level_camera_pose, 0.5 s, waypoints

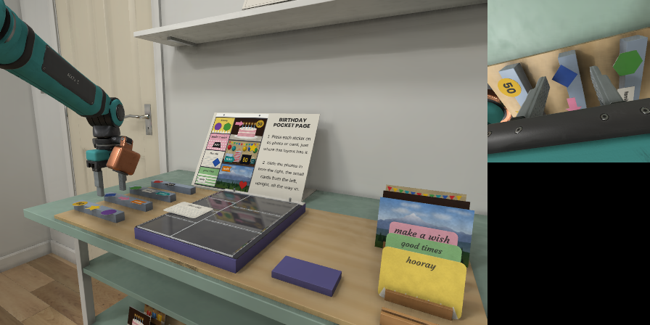R -389 240 830, 0 100 0, 52 0 85, 61. Camera 288, 0 19 98, 100 0 0
R403560458500600500552500585061

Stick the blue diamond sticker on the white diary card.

R403562457500600500552500585061
